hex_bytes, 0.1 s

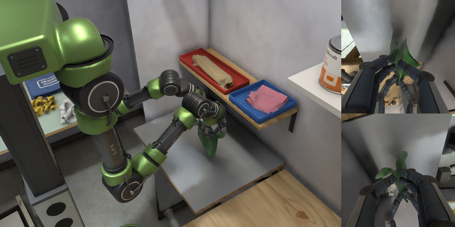R 110 888 930, 3 97 24, -90 13 -41, 0, tips 0 -9 144, 12 8 146, -12 7 148. L 73 889 994, 27 95 -17, 87 -16 47, 0, tips 0 6 145, 12 -11 146, -12 -7 148. Base. Camera 1997, -4 64 77, 100 7 0

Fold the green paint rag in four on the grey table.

8587B87AC821808814FFF80080080080080080080080080078B8457E27DA7F9814FFF800800800800800800800800800800800800
